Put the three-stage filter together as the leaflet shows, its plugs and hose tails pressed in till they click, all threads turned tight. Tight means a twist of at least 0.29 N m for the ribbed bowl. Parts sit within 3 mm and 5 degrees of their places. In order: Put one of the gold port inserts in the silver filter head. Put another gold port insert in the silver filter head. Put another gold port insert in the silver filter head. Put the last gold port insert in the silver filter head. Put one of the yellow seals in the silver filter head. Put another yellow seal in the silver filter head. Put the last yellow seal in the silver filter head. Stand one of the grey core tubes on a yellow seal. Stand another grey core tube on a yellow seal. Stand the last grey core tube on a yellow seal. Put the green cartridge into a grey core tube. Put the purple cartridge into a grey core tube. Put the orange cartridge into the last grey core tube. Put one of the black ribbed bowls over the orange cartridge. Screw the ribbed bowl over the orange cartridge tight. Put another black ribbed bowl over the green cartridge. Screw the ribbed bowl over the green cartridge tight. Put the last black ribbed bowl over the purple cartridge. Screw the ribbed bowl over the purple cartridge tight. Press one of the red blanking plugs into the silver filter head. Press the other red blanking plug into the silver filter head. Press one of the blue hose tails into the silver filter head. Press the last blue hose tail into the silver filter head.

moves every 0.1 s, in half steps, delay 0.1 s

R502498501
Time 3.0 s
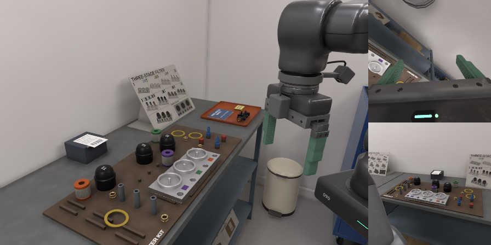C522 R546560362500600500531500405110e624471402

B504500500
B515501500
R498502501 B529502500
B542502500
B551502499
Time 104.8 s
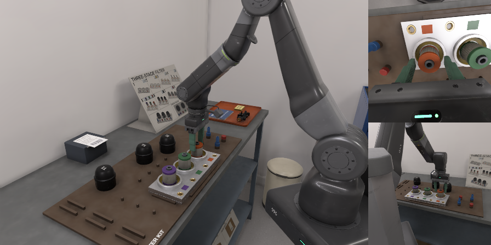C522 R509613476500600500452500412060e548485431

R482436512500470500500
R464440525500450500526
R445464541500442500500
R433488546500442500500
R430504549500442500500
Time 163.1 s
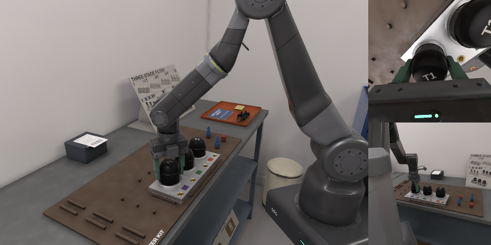C522 R485618432500600500593500537069e537486408

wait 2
R502498499500548500500
R502498499500594500500
R502498499500606500500
R502498499500608500500
R502498499500608500500
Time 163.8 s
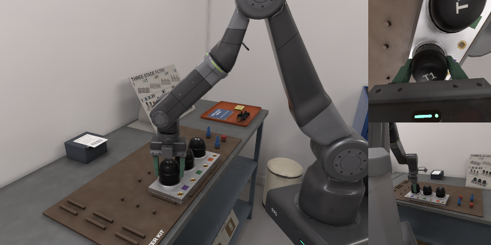C522 R485618432500600500598500482069e537486408

R502498499500608500500
R502498499500610500500
R502498499500610500500
R502498499500608500500
R502498499500608500500
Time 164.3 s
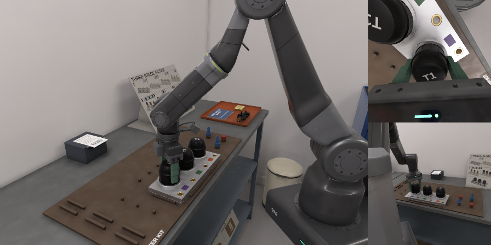C522 R485618432500600500534500406069e537486408

R502498499500608500500
R502498499500608500500
R502498499500608500500
R502498499500610500500
R502498499499610502500
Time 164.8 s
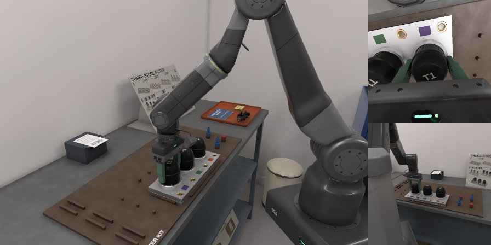C522 R485618432500600500436500423069e537486408

R502498499499608502500
R502498499499608502500
R502498499499608502500
R502498499499608502500
R502498499499602502510
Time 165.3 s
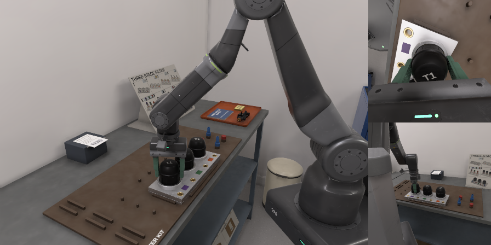C522 R485618432500600500401500516069e537486408

R502498499499564502509
hold
hold
R502498499500492500500
R502498499500454500500
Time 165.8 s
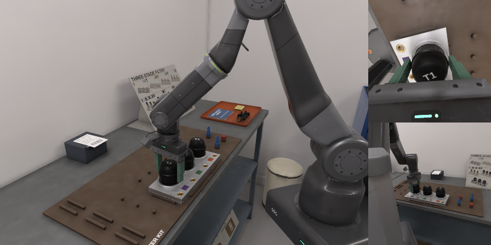C522 R485618432500600500421500561078e537486408

R501500498500412500500
R502500499500394500500
R502498501500392500500
R502498501499392502500
R502498499500392500500
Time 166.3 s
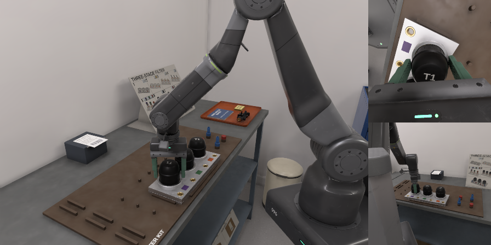C522 R485618432500600500401500489078e537487408

R502498499500392500500
R501498498500392500500
R502498501500392500500
R502498499500390500500
R502498499500390500500
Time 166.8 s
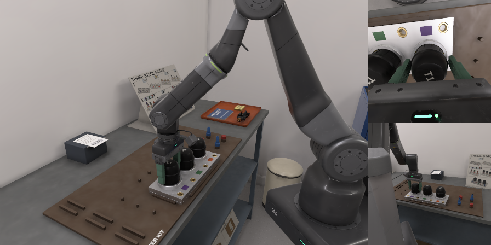C522 R485618432500600500459500409078e537487408

R502498499502392501500
R502500501501392502500
R502500499500392500500
R502498499500392500500
R502498499500392500500
